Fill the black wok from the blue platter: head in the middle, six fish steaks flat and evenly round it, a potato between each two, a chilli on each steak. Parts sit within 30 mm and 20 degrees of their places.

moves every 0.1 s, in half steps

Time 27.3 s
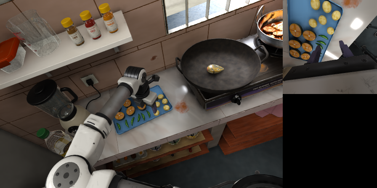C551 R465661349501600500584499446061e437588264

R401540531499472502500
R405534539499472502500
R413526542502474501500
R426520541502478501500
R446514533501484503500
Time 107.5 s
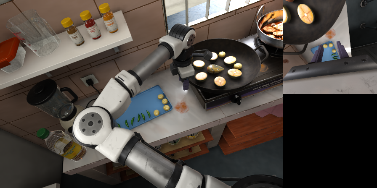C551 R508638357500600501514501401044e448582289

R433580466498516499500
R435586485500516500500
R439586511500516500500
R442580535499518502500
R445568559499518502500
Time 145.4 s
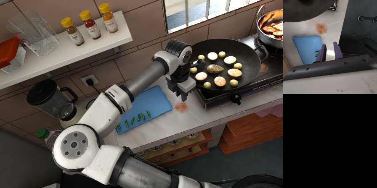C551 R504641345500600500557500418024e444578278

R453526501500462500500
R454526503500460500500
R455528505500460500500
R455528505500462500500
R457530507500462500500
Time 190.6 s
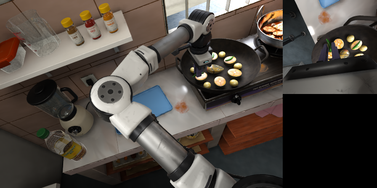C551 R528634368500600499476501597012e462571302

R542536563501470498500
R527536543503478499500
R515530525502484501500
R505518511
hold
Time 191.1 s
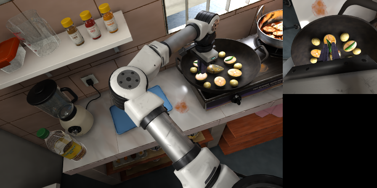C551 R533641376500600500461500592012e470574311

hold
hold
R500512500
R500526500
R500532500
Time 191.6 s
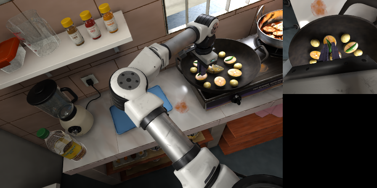C551 R533645376500600500462500592012e470575312

R500526500
R500516500
R500510500500500500511
hold
R500502500
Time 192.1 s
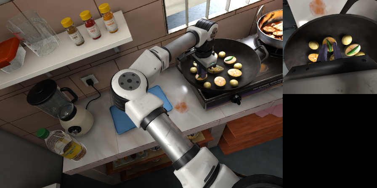C551 R533648376500600500462500592023e470577312

hold
hold
hold
R500486500500502500500
R496472495500506500500
R487456477501516498500e480486476
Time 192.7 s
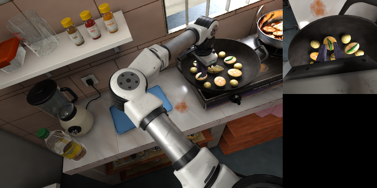C551 R533644375500600500465500594023e470576312

R473448457501526498500
R461448444500534500500
R455456438500538500500
R448470438498538499500
R441482438497538501500
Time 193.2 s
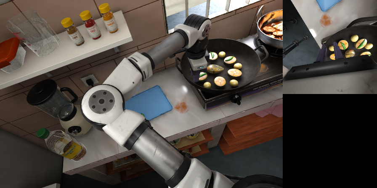C551 R521633360500600500496500600023e458571297

R437496444497538501500
R433508449500538500500
R430520457500538500500
R430528464500538500500e458536442
R432534472498538499500
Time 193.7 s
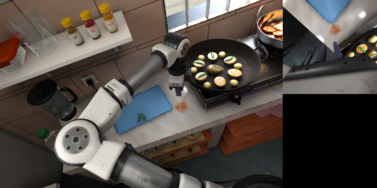C551 R503637349500600500531500595023e445576280

R432540480500536500500
R434544486500536500500
R434546493500538500500
R433548498500538500500
R436550502500538500500
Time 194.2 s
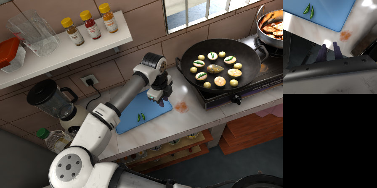C551 R485649346501600500561500579023e438586269

R437550507500538500500
R436550512500538500500
R437548515502538501500
R437548517502538501500
R440548520500536500500
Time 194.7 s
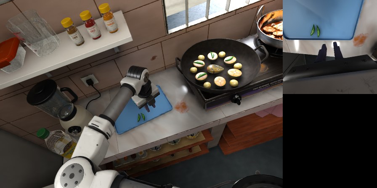C551 R468662350501600500585500553023e436595265

R446546521500534500500
R460538516502528501500
R475528512502520501500
R489516505
hold
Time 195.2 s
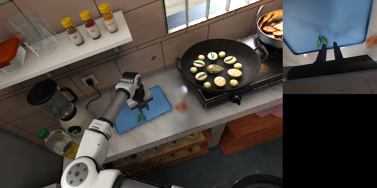C551 R460670353500600500593500537023e436600266

R500500500
hold
R498500499500502500496
R492498494500514500500
R484498491500526500500
R481500489500532500500
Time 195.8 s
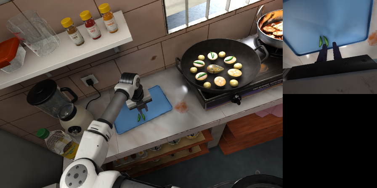C551 R459670352500600500596500528019e436600265

R479500488500534500500
R481500489500536500500
R481500489500536500500
R482500488500536500500
R482500488500536500500
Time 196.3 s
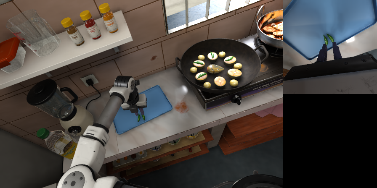C551 R453670349500600500600500496019e435600261

R481500489500532500500
R482500490500528500500
R487500494500516500500
R495500497500506500500
R500500500
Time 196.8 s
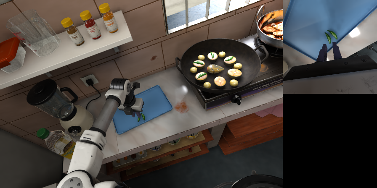C551 R450670347500600500597500476019e435600258

hold
R500502500
R497518501
R497536501500498500500
R497544501
R499542502
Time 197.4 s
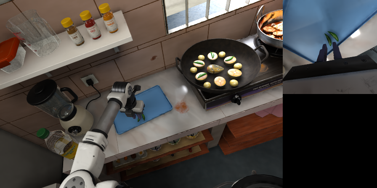C551 R449676347500600500597500477019e435603259

R500530500
R500518500
R500508500
hold
hold
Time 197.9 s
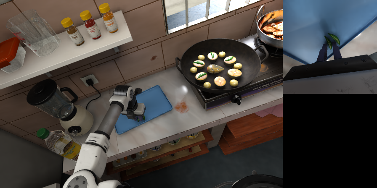C551 R449681347500600500597500477019e435605259

R500498500500500500490
Re500508500
R500500500
hold
hold
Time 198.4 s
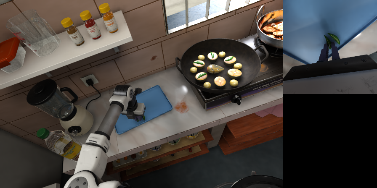C551 R449680347500600500597500476011e435606259

R500502500500500500497
hold
hold
R500488500
R501474498500502500500
R507458497500512500500
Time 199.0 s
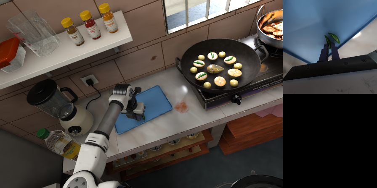C551 R449678347500600500597500476011e435605259

R515448496500524500500
R523446494500534500500
R532452493500538500500
R535456492500538500500
R537458492500538500500
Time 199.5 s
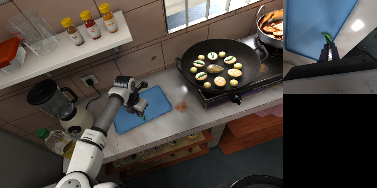C551 R456665346500600500586500449011e435598257

R539458493500538500500
R541462494498538499500
R542464495498538499500
R541464494500538500500
R542464495500538500500
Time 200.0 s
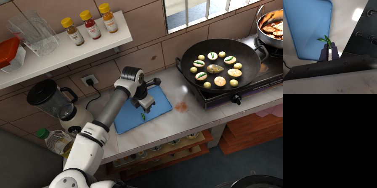C551 R467655344500600500563500422011e435593258

R543466498500538500500
R543468498498538499500
R543468498498538499500
R544470499501538498500
R546472500501538498500
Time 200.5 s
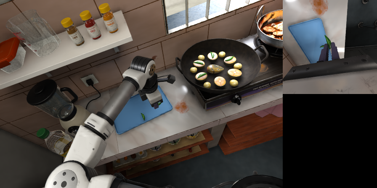C551 R478646343500600500532500405011e437589262

R545472502500538500500
R548474501500538500500
R548476501500538500500
R548476504500538500500
R547478506498538499500
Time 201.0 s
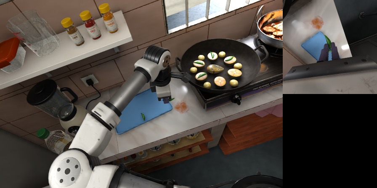C551 R491639343500600500497500400011e439586269

R549480507498538499500
R548480508500538500500
R549482510500538500500
R551484511500538500500
R550486512501538498500
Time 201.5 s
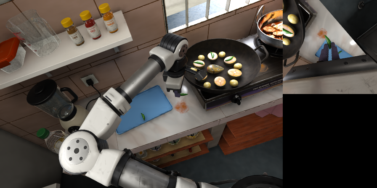C551 R504634346500600500462500407011e443585279

R550486512501538498500
R550488515500538500500
R549492517500536500500
R551494518500536500500
R551494518500538500500
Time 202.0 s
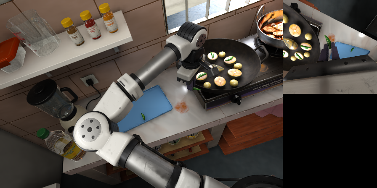C551 R518631349500600500433500426011e449585291

R551496521500538500500
R550500522500538500500
R549502524500538500500
R549504524501538498500
R548506526501538498500
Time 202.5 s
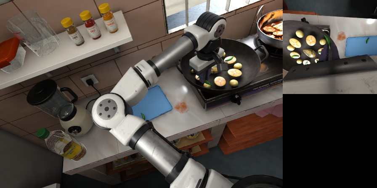C551 R531631355500600500411500454011e458586303

R547510527500538500500
R546512529500538500500
R546516529500538500500
R544520531501538498500
R543526530503538499500
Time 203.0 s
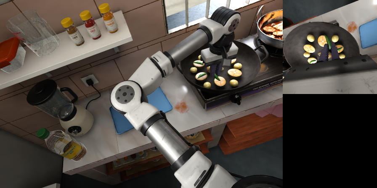C551 R543635363500600500401500487011e468589314

R540530527500538500500
R531528522500532500500
R521526515500524500500
R510516507
R503506502500504500500
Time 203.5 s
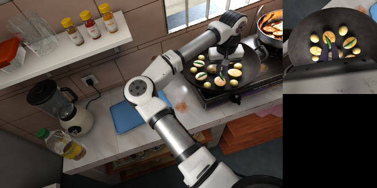C551 R551641368500600500401500512011e475593319

hold
hold
R498514499
R498526499
R500530500
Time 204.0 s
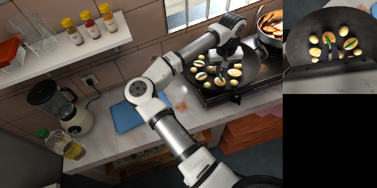C551 R550644368500600499401500513011e474594319

R500524500
R500516500
R500510500501500498511
R500506500
hold
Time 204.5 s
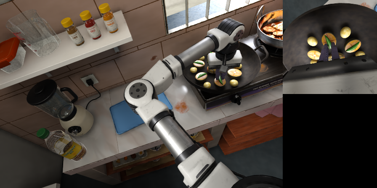C551 R551648368501600500401501513012e474596319

hold
hold
hold
R499486502
R493472500501498503504
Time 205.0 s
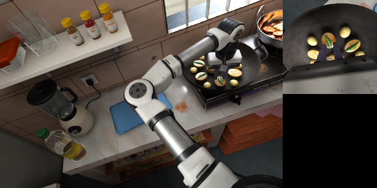C551 R550646368500600500401500513022e474596319

R473456493502496501500
R450446488500492500500
R428446482500490500500
R413454474498488499500
R403470467498488499500
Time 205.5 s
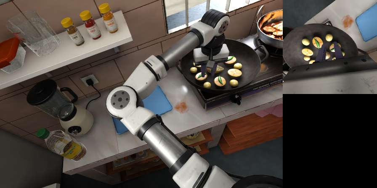C551 R533634363500600500400500504026e463590310

R401484464500488500500
R402500462500488500500e438484421
R402512462499488502500e441482416
R402522462499488502500
R406532464500486500500
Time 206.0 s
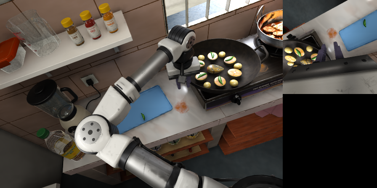C551 R507636353500600501400500493026e447588289

R405542469500486500500
R407546472500488500500
R409550476499488502500
R410554482497488501500
R410556489500488500500
